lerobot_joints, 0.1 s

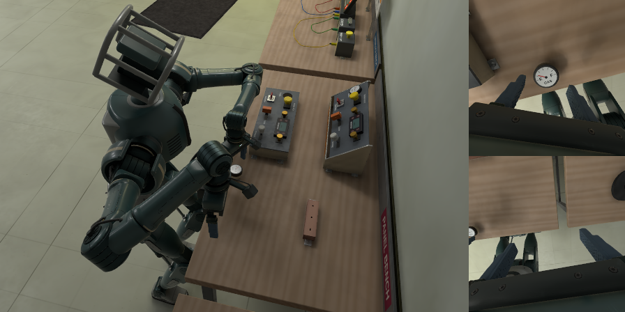R joints 151 70 -114 110 -60 115 -138, 328 -348 324, 1 0 -100, 0 -100 0, 110. L joints 84 26 -85 124 -93 95 62, 317 48 82, 0 0 -100, -58 -82 0, 72. Torso joints 379. Base. Camera 442 -860 1107, -10 67 -73, 99 15 0
{"right_j1.pos": 151.1, "right_j2.pos": 70.2, "right_j3.pos": -114.2, "right_j4.pos": 109.8, "right_j5.pos": -59.5, "right_j6.pos": 114.7, "right_j7.pos": -138.0, "right_grip.pos": 100, "left_j1.pos": 84.0, "left_j2.pos": 26.2, "left_j3.pos": -85.0, "left_j4.pos": 124.0, "left_j5.pos": -93.2, "left_j6.pos": 94.8, "left_j7.pos": 62.3, "left_grip.pos": 66, "t1.pos": 378.6, "forward.pos": 0.0, "left.pos": 0.0, "turn_left.pos": 0.0}

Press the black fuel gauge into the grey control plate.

{"right_j1.pos": 151.1, "right_j2.pos": 70.2, "right_j3.pos": -114.2, "right_j4.pos": 109.8, "right_j5.pos": -59.5, "right_j6.pos": 114.7, "right_j7.pos": -138.0, "right_grip.pos": 100, "left_j1.pos": 83.4, "left_j2.pos": 26.5, "left_j3.pos": -85.6, "left_j4.pos": 124.2, "left_j5.pos": -94.2, "left_j6.pos": 94.3, "left_j7.pos": 62.2, "left_grip.pos": 66, "t1.pos": 378.6, "forward.pos": 0.0, "left.pos": -0.1, "turn_left.pos": 0.0}
